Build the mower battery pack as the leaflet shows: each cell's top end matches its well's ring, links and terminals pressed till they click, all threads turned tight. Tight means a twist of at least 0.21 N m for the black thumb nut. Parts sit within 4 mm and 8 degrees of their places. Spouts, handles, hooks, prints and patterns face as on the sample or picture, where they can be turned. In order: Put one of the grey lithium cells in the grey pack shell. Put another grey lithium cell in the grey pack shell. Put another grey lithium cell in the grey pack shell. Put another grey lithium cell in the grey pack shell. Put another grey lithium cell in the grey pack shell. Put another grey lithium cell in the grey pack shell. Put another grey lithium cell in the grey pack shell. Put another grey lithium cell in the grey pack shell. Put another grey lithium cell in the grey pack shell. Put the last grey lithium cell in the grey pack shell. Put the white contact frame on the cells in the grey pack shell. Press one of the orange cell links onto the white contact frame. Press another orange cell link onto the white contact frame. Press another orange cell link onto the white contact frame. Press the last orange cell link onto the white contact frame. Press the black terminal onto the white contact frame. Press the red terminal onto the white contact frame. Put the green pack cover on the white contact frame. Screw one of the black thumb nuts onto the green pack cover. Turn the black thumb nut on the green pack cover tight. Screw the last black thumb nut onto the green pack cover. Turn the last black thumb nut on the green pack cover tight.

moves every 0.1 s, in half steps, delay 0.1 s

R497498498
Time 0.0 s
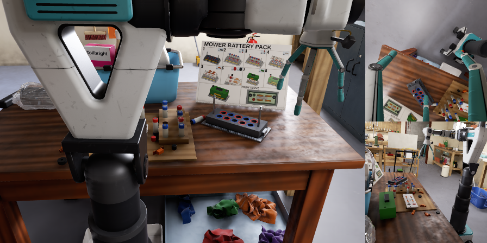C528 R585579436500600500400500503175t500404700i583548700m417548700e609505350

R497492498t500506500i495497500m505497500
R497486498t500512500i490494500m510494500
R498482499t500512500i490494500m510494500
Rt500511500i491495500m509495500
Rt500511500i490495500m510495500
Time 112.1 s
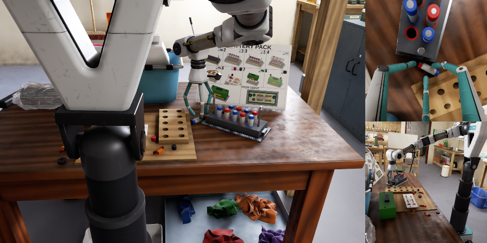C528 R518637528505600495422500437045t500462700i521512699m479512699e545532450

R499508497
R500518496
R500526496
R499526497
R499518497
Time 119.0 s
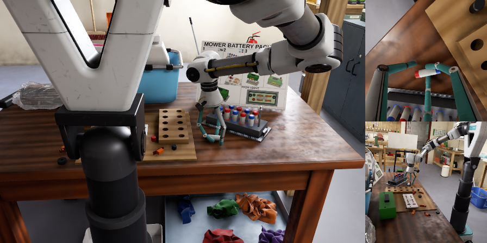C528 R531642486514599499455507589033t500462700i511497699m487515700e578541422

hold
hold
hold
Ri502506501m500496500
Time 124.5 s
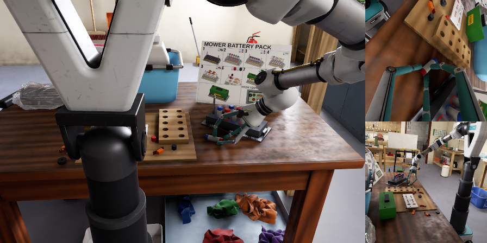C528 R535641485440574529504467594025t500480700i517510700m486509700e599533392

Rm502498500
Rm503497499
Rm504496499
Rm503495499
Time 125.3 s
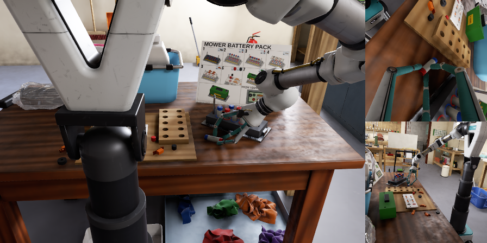C528 R535641485440574529504467594024t500480701i517510699m487507700e599533392

R486476504493500484500
R481464505488500477500m503497499
R477460507487500474500
R476460509487500471500e496484530
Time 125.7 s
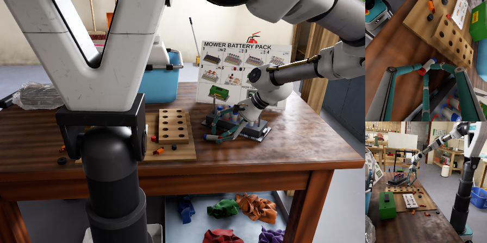C528 R534639485446580525501471596024t500479702i517510699m487507700e600531394

R472462512486500469500t500501500m503498499
R469464514486500469500m503499499
R466468515486500469500
R464472514486500469500
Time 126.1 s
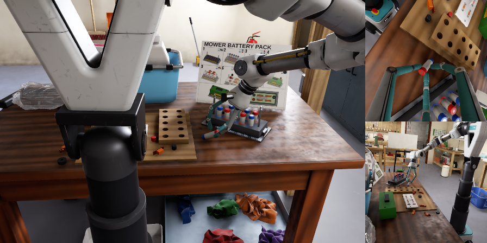C528 R530634487460590518497479598024t500479702i517510699m488507700e598529399

R463476515486500469500
R462478517486500469500
R459482518486500469500
R459488518484500468500
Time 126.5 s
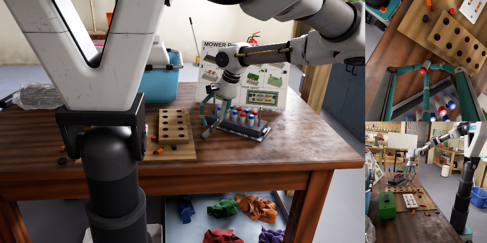C528 R527631489474596512494486599024t500479702i517510699m489508700e593532408

R458492517484500468500
R459496518486500469500
R461498514488500472500
R473498510493500480500
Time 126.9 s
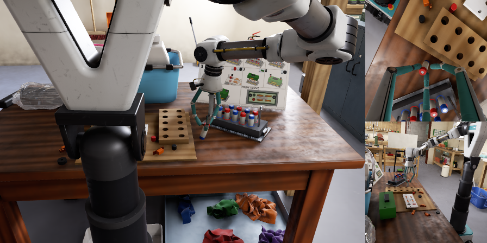C528 R521630492493600502493497600023t500479702i517510699m489508700e584535420

R485498505495500488500
hold
hold
hold
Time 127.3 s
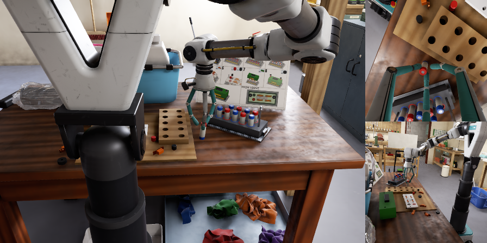C528 R519630493500600499493501600023t500479702i517510699m489508700e578536426

Rt500501500m500499500
hold
Rt500499500m499500500
R499498497t500498500i501501500m499501500
R500498493t500498500i502501500m498501500
R498500487502500501500t500497500i503502500m497501500
Rt500496498i506503500m492504499
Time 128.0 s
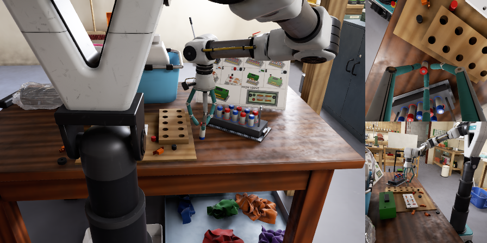C528 R519630493500600499492501600027t500477702i518510699m488508700e578536426

Rt500499498i504502500
Rt500501498i501501500m495502500
Rt500502499i498499500
Ri497499500
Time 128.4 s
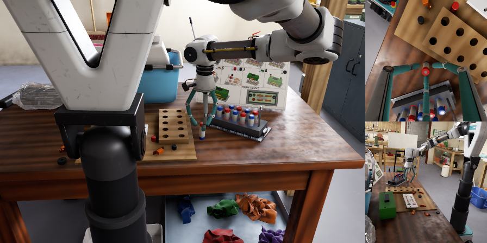C528 R519630491500600500492500600037t500475700i523513699m480512699e579536425

Rt500501500
hold
hold
hold
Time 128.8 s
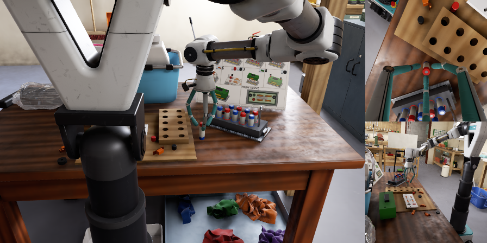C528 R519630491500600500493500600034t500476700i520512699m480512700e579536425

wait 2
Rt500505500i497498500m505497500
hold
Rt500505500i496498500m505497500
Rt500505500i497498500m505497500
